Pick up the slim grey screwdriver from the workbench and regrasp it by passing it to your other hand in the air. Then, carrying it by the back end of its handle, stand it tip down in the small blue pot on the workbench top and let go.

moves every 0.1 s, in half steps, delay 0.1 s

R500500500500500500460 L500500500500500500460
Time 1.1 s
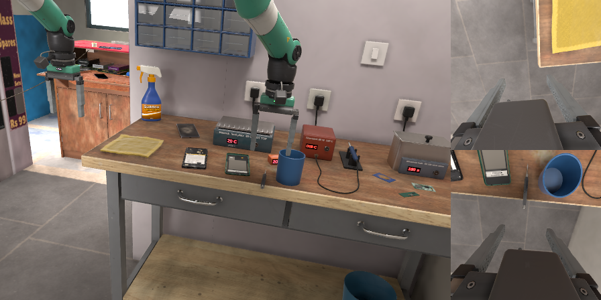C522 R536584461500600500598500479080e506480429 L388584508500600500598500480080e379480465

R482506517506500503460 L512510495503500500460
R457518542516500506460 L533524487507500504460
R427528569526500510470e454548488 L557538479513500504466e531554445
R404528589533500514500e436566478 L578546470520502505500e537578417
R388522598539500516500e426576469 L589546461524502503500e533590395
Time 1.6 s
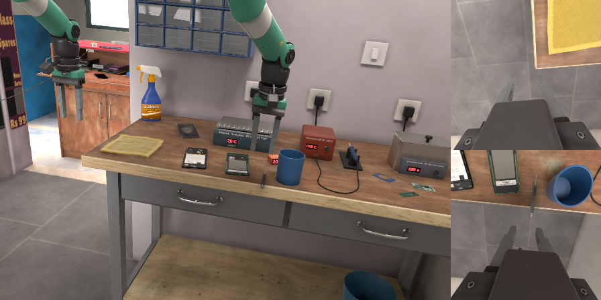C522 R530587467497600508598504479036e504482430 L393588506498600504598502480036e382482463

R378512603542498519500 L595542454528502501500
R369504598545498522500 L593536444530500497500
R362496588547498523500 L589530434529500494500
R354490570544498526500 L576524421526502491500
R346488552541496526500 L562522407524502492500
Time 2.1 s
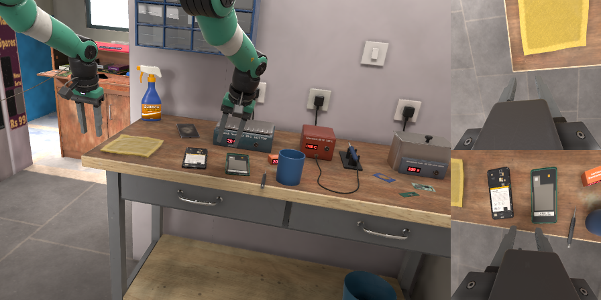C522 R506589486485593534596521484036e491494424 L411595497498598522598506480036e387498442

R343486528536494529500 L544520397518502492500
R340486507533494529500 L527520390515502492500
R342488484529494531500 L509518388512502492500
R345488466524494533500 L495516386510502492500
R350488446519492533500 L481512386507500493500
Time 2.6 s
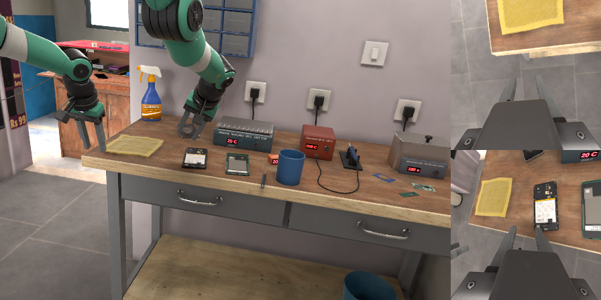C522 R477587489468579552591541493036e477505412 L418599477503594533598504479036e381508421

R356486433516492533500 L471510388507500493500
R366482425513492530500 L463506394505502494500
R380480424511494529500 L461500406505502494500
R410480438510496522500 L466496430504502496500
R446486462
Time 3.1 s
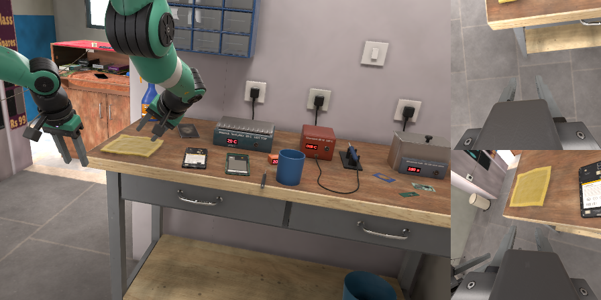C522 R451584477451566557581558502036e467510394 L412600456507593537598501479036e367511405

hold
R493496496
hold
hold
hold
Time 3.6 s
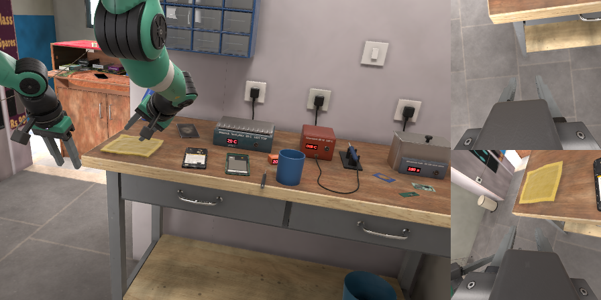C522 R446582473448563558579562504036e465511388 L410600453508592538598500479036e361511402

B501498500
B503493500
B507484500
B511476500
L503500500 B515468500
B519461501
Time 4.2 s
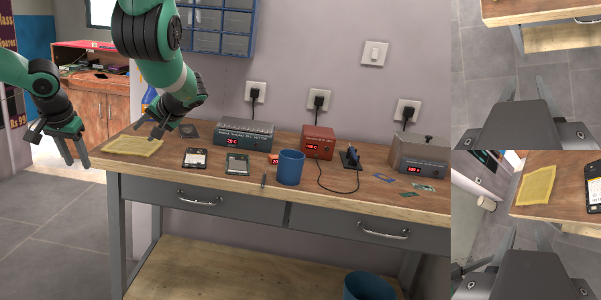C522 R453582475448563558579562504036e471511389 L417600454508592538598500478036e367511403

B522453501
B524447501
B526442500
B529439501
B531435501
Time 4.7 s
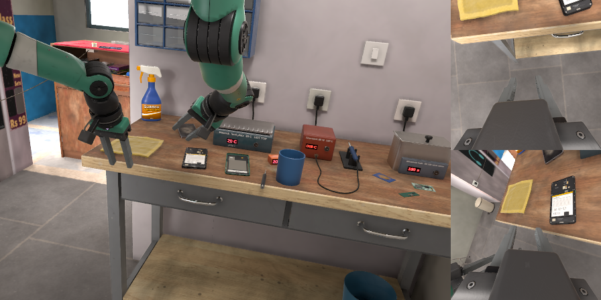C522 R483582482448563558579562504036e503511397 L447600461508592538598500479036e399511410

B532432501
B532430500
B533430501
B533431501
B532432501
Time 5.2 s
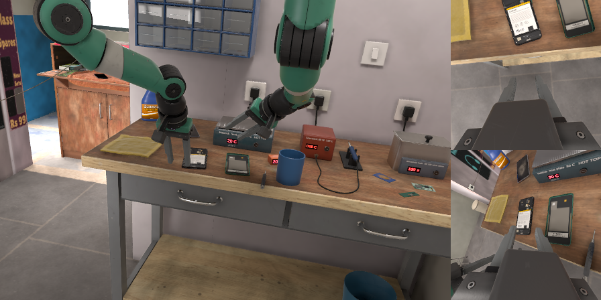C522 R516582490448563558579562504036e532511404 L481600469508592538598500479036e428511417

B530434500
B529437501
B527442501
B525447501
B522453500
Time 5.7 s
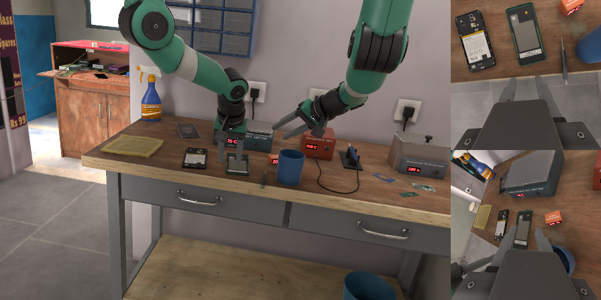C522 R550582498448563558579562504036e567511412 L515600478508592538598500479036e463511426

B519460500
B515467500
B512475501
B508482501
B504491500
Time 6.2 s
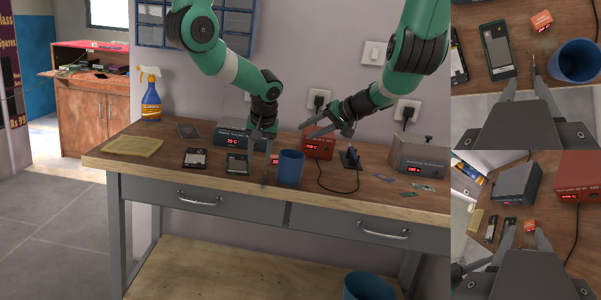C522 R569582503448563557579562504036e588511417 L533600482508592538598500479036e484511430

hold
hold
hold
hold
hold
L512522505501500499491
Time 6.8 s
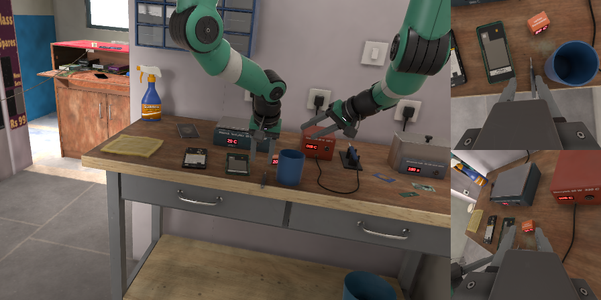C522 R570582503448563557579562504036e590511418 L534600482508592538598500479036e486511431

L523542510
L529558513503498500500
L526560513503498500500
L517552508
L509542505
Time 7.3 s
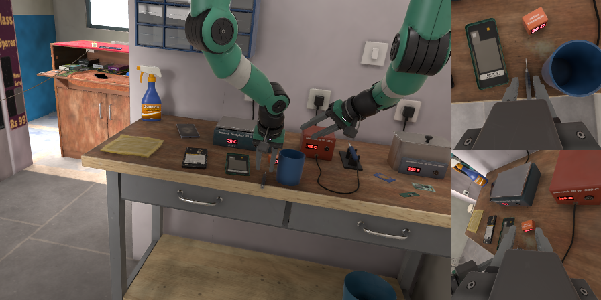C522 R570582503448563558579562504036e590511418 L538608484507592539598501480027e493511435

L504532501
L500524500499502499500
hold
L499508499
hold
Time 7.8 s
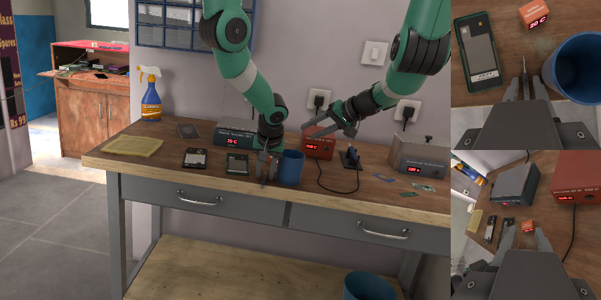C522 R570582503448563558579562504036e590511418 L539613484508592539598500480027e500510439

L500502500500500500473
hold
hold
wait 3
R488496486500500506500 L496484504501498501500
R475492474500500508500 L493462507
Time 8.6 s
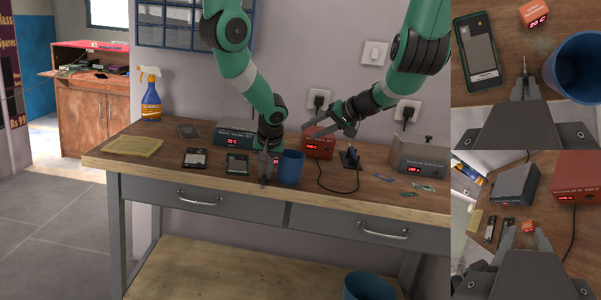C522 R570582503448563557579562504036e590511418 L539613484508592539598500480010e500510439

R458486454501500514500 L493432510501498496500
R446480443501500520500 L495408512499500489500
R440474430501498523500 L510392522503502476500
R438470425500498524500 L526382534505504464500
R439466424500498524500 L539378549510504456500
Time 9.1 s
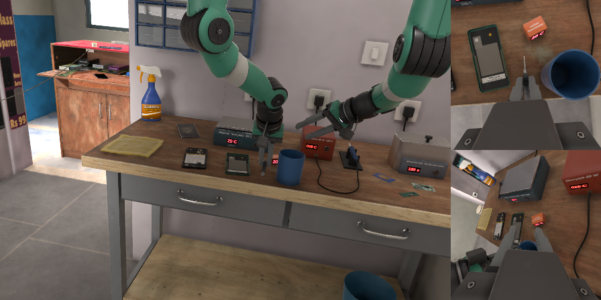C522 R563580495442558558573568504036e588511410 L538602486512591539598496480010e490511433

R445466429501500523500 L546380560514502451500
R454468437501500520500 L543388563519500455500
R465472447501500517500 L534402558519500464500
R478480464 L521432540514500475500
R488488481
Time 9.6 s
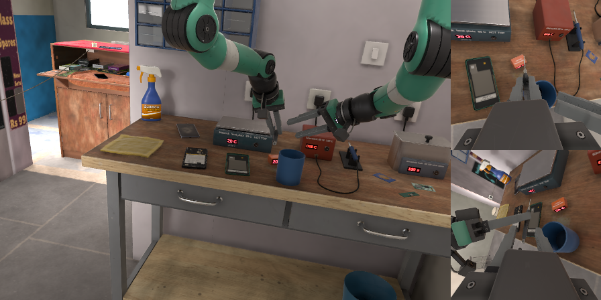C522 R553574482435549558563578505036e586509397 L546580496537581546593471477010e483510426

L503484511
R497498497500500503500
hold
R500500500
hold
